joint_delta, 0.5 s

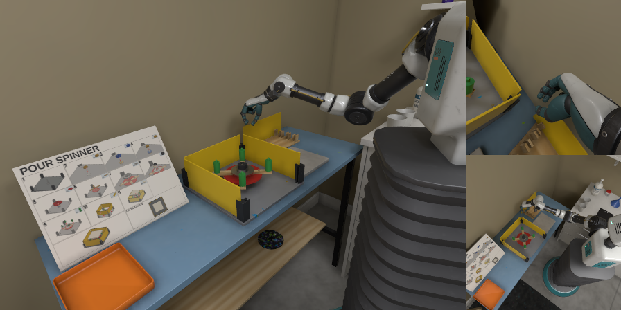R joints 24 35 83 37 -59 -4, 583 -462 176, 22 1 -98, 98 -1 22, 14, tips 15 32 125, 24 62 125, 6 61 125, -10 40 66, -21 39 59. Torso joints 442. Base. Camera 303 660 573, 28 -85 -44, -96 -29 -5

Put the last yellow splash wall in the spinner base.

R523559363432603617499t500500500i500500500m500500500r500499500l500500500
